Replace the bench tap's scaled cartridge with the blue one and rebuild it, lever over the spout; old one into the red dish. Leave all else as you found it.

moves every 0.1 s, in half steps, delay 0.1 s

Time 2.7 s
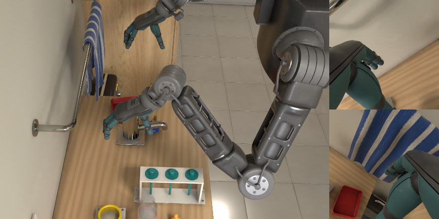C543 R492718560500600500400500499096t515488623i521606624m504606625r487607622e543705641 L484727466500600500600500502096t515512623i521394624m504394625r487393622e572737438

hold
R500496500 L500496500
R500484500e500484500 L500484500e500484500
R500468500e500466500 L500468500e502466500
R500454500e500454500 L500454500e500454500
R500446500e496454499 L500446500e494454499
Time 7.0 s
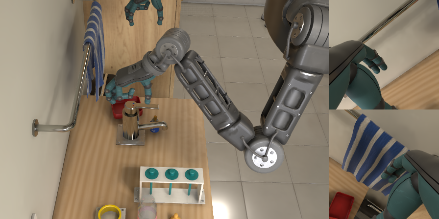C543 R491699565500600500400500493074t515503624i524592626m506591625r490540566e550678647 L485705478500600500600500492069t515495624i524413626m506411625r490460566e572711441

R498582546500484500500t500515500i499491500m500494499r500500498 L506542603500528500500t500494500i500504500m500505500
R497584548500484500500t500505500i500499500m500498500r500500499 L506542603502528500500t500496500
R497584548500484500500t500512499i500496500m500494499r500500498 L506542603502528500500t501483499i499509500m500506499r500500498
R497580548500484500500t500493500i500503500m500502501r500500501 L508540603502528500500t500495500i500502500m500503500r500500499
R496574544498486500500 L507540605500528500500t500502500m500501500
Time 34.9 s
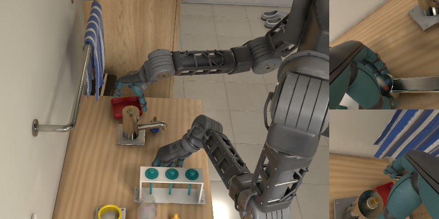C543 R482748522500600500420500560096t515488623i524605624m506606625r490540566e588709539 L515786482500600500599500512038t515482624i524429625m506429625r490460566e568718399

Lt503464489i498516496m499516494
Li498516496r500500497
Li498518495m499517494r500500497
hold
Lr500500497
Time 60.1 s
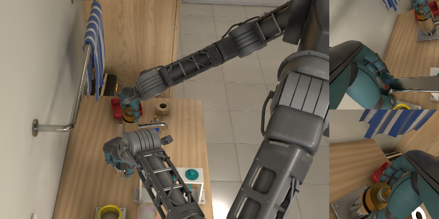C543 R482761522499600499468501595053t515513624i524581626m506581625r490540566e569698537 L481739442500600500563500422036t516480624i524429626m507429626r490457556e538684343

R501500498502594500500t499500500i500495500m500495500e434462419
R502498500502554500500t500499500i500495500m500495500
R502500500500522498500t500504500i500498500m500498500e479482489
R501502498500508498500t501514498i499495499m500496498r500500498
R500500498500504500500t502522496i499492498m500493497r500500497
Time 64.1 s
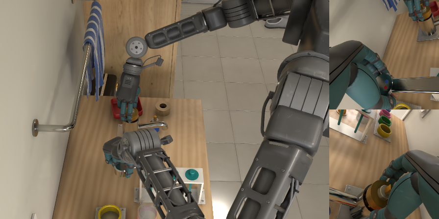C543 R482762523501600501457501410055t516512624i524582626m506582626r490541561e571680566 L481739442500600500563500422036t515480624i523429625m507429626r490457556e538684343

R499498496499566502500m500499500
R501500498498564500500r500500502e526496525
R501498498498562500500
R500500498500562500500r500500501
R500500498500562500500 Lt504466489
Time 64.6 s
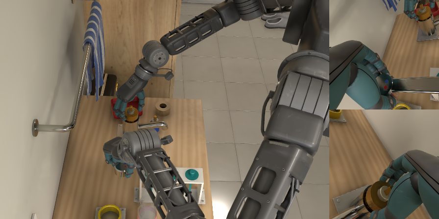C543 R482761522500600500414500449054t515512624i524581626m506581625r490541565e578680572 L481739442500600500563500422036t515480624i523429625m507429626r490457556e538684343

R500500498500568500500
R500500500500580500500
R498500499500592502500
R496500499500602502500e500556438
R498500500502610500500
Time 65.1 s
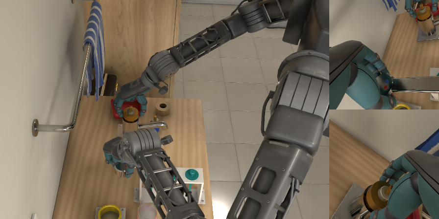C543 R482761522500600499401500516054t515512624i524581626m506581625r490540566e582692563 L481739442500600500563500422036t515480624i523429625m507429626r490457556e538684343

R498498500502616500500
R500500500502616500500e454530402
R500500500502616500500
R498498500502616500500t500505500i500495500m500495500
R500502498501616498500e429480391
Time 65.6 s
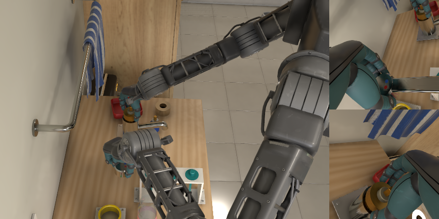C543 R482761523499600499462500593054t515512624i524581626m506581625r490540566e571699538 L481739442500600500563500422036t515480624i523429625m507429626r490457556e538684343

R501502498501606498500t500505500i500494500m500495500e420454416
R500498500501568498500t500499500i500494500m500495500
R502496500502528500500t501500500i500498500m500499500e474476486
R502500500500508500500t501509499i499496499m500496499r500500499
R500500500500494500500t501519497i498493498m500493498r500500497e495492515
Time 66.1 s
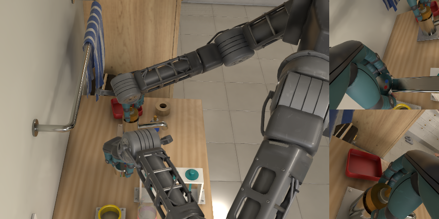C543 R482761522499600500523500597047t515514625i524575626m506576626r490540566e560692527 L481739442500600500563500422036t515480624i523429625m507429626r490457556e538684343

R498500500500454500500t502524495i498490498m500491497e517504556
R500500500500412500500i499489498m500490497r500500497
R502500500500388498500t502523496i499487498m500489497r500500497
R502500500500384498500
R500500500500384500500r500500497
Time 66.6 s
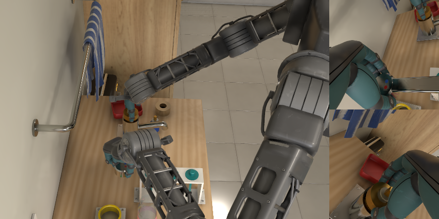C543 R482761522500600500463500593043t516517624i524575626m506575625r490540561e569694547 L481739442500600500563500422036t515480624i523429625m507429626r490457556e538684343

R502500501498384500500
R502502501498382500500r500501497e543462593
R502502501500384500500
R502502501500392500500
R502502501500400498500t499522495r499501498e495442548
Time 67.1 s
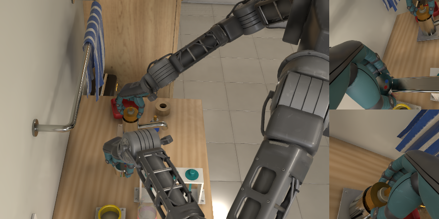C543 R482761522500600501402500517043t516517625i524575626m506575625r490541558e578684568 L480739442500600500563500422036t515480624i523429625m507429626r490457556e538684343

R502502501498416500500
R502502501498434500500
R503502503500444500500
R501502504500448500500
R501502506500450500500
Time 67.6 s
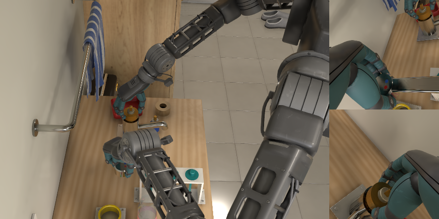C543 R482761522500600500411500454043t515518624i524575626m506576625r489542556e573672573 L480739442500600500563500422036t515480624i523429625m507429626r490457556e538684343

R499502506502450500500
R499502504502448500500
R499502504500446500500
R499502504500446500500e496542466
R499502504502432500500
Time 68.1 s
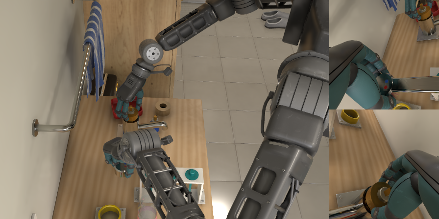C543 R482761522500600500441500419043t516518624i524575626m506575625r489542556e570676568 L481739442500600500563500422036t515480624i523429625m507429626r490457556e538684343

R499502504502414500500
R499502504500422500500t499511498i499493499m500494499
R499502504500454500500t500499500i500499500m500499500
R501502504500482500500t500498500i500502500m500502500
R501502504502492500500t500496500i500504500m500504500
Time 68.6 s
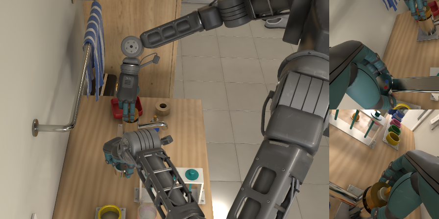C543 R482761522499600500491499400045t516516624i524576626m506576626r489542556e562678557 L481739442500600500563500422036t515480624i523429625m507429626r490457556e538684343

R500502502502516500500t499495500i500506500m500505500r500499502
R498500500502558500500t499497500i499504500m501504500r500499505
R502502501500584500500m501502500r500500506
R502500501498580500500i499499500m501500500r500499506
R500498498499570502500r501499505
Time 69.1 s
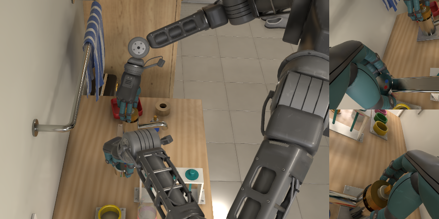C543 R482761522500600501453501412055t515512624i524582626m506582626r489541561e571678567 L481739442500600500563500422036t515480624i523429625m507429626r490457556e538684343

R500498498498564500500
R501500498498560500500r500500502
R500500498498558500500
R501500498500556500500t500501500
R501500498500556500500
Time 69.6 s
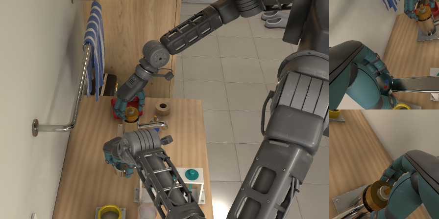C543 R482761522500600500414500449054t515512624i523581626m507581626r490540566e576677572 L481739442500600500563500422036t515480624i523429625m507429626r490457556e538684343

R500500498500564500500 Li498519494
R498500500500578500500
R498500500500590500500
R498500500500600502500e500556447
R498498499502610501500
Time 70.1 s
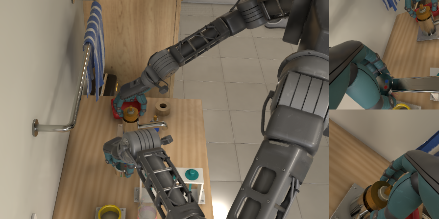C543 R482761522501600499401501514054t515513624i523581626m507581626r490540566e581689565 L481739442500600500563500422036t515480624i523429625m507429626r490457556e538684343

R498498499502616501500
R498500499502616500500e457534403
R500502500502616500500
R498498500502616500500t500505500i500495500m500495500
R500500500500616498500e434488388
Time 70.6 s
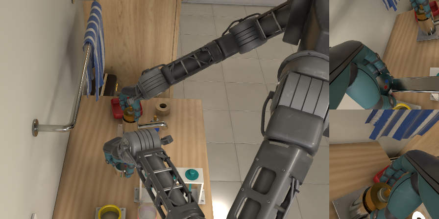C543 R481761522499600500460500592053t515513624i523581626m507581626r490540566e570698540 L481739442500600500563500422036t515480624i523429625m507429626r490457556e538684343

R502502500500612498500t499500500i500494500m500494500e425462403
R502500500501576498500t500499500i500493500m500494500
R501498498501534498500i500493500m500499500e469476474
R503500497500510498500t501508499i500496499m499497499
R500500498500502500500t501517498i499493498m499494498r500500497
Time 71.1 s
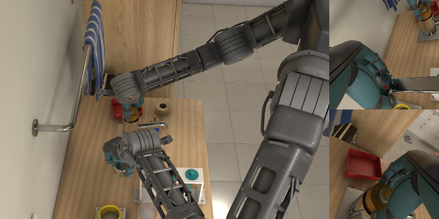C543 R482761522500600500525500597047t515513625i524574626m507576626r490540566e559691527 L481739442500600500563500422036t515480624i523429625m507429626r490457556e538684343

Rt502525495i499489497m499490496
Rt502522496r500500497
R500498500500494500500t502523496i498486497m500488497r500500497
R498498500500458500500e516504550
R498498500500416500500m500489497r500500497
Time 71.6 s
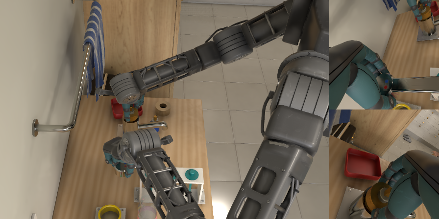C543 R482761522500600500521500598044t515516624i524575626m506575625r490541561e560692531 L481739442500600500563500422036t515480624i523429625m507429626r490457556e538684343

R500500500500392500500e550504614
R502500500500386500500t502523495r500501497
R502500500500386500500
R502500500500386500500
R502500500500386500500r500501498
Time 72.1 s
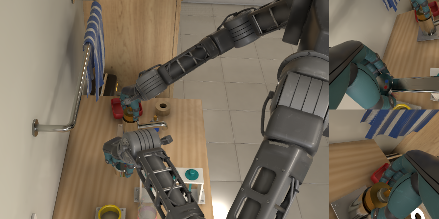C543 R482761522500600500432500573043t516516624i524575626m506574625r490541558e573690557 L481739442500600500563500422036t515480624i523429625m507429626r490457556e538684343

R502500500498386499500
R502500500498392499500e517448564
R502502500498398500500t499521496r500501500
R502502501498414500500
R502500501498434500500
